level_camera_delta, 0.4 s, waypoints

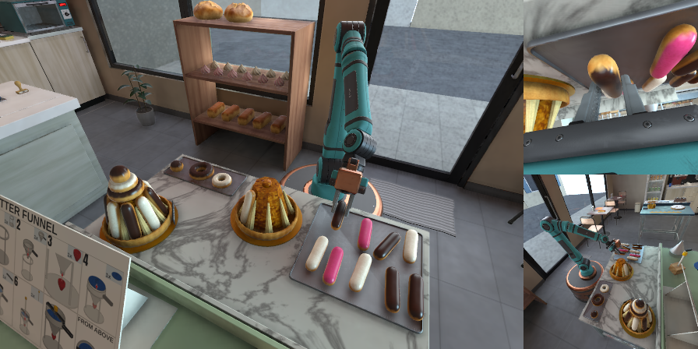R 249 614 587, -30 71 -64, 91 0 -42, 30. Camera 1444, 0 62 78, 100 0 0

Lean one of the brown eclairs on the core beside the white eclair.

R439429454541498486498
